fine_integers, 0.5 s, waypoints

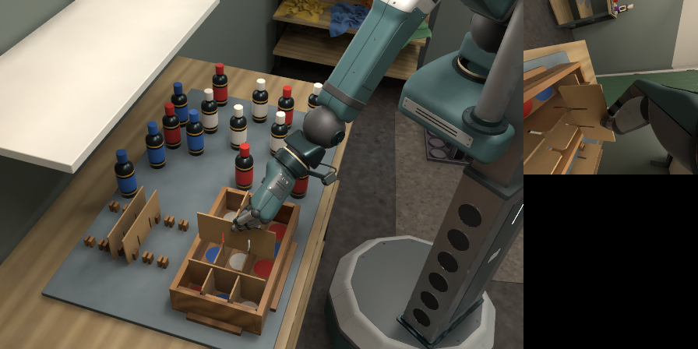R 87 685 975, 45 44 -77, -58 81 12, 0, tips 16 39 124, 16 52 126, 7 45 63. Base. Camera -409 1058 1690, 55 -47 -69, -62 -78 4
8694,68461,97460,-7141,23982,4143,0,1586,3850,12395,1648,5199,12578,677,4466,6292,0,0,0

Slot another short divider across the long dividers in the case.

8663,68428,94936,-7150,23984,4162,0,1681,4573,12167,1766,4421,12281,674,4469,6283,-4,0,3
